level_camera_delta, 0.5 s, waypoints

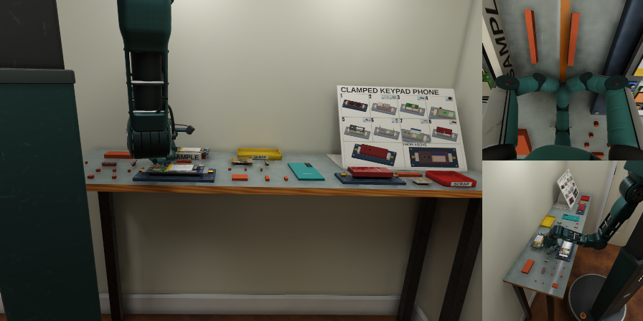R -246 297 946, 1 100 0, -43 0 -90, 3, tips 0 -14 137, 13 7 137, -1 0 129. Base. Camera 296, 1 28 96, 100 -3 0

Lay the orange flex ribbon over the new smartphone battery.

R500485500501500500497t500508495i489494492m498501502 B500500500
